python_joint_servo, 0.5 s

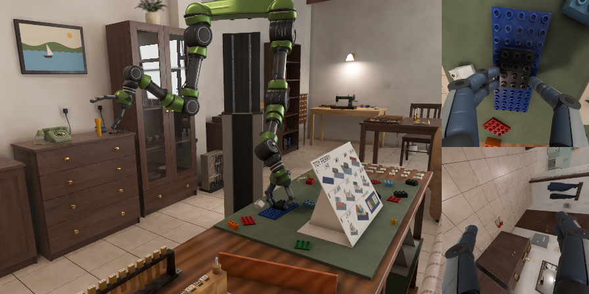R joints 44 7 120 0 -109 1, 469 -593 1216, 61 -60 -52, 37 -38 85, 126, tips 0 -75 146, 12 74 147, -12 74 147. L joints -10 21 42 -44 -56 -91, 571 195 839, -3 -1 -100, 56 83 -3, 44, tips 0 29 144, 12 -32 146, -12 -33 146. Torso joints 843. Base. Camera 1843 134 1350, -97 -14 -20, -13 99 -3
right.servo_j([0.766, 0.129, 2.088, 0.008, -1.894, 0.021])
right.gripper.move(0.126)
right.move_thumb(0.000, -0.075, 0.146)
right.move_index(0.012, 0.074, 0.147)
right.move_middle(-0.012, 0.074, 0.147)
left.servo_j([-0.176, 0.374, 0.741, -0.768, -0.973, -1.594])
left.gripper.move(0.044)
left.move_thumb(0.000, 0.029, 0.144)
left.move_index(0.012, -0.032, 0.146)
left.move_middle(-0.012, -0.033, 0.146)
torso.move(0.843)
base.move(0.000, 0.000, 0.000)

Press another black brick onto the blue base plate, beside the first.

right.servo_j([0.768, 0.127, 2.089, 0.009, -1.894, 0.020])
left.servo_j([-0.177, 0.375, 0.736, -0.772, -0.969, -1.589])
left.gripper.move(0.058)
left.move_thumb(0.000, 0.038, 0.145)
left.move_index(0.012, -0.037, 0.146)
left.move_middle(-0.012, -0.038, 0.146)
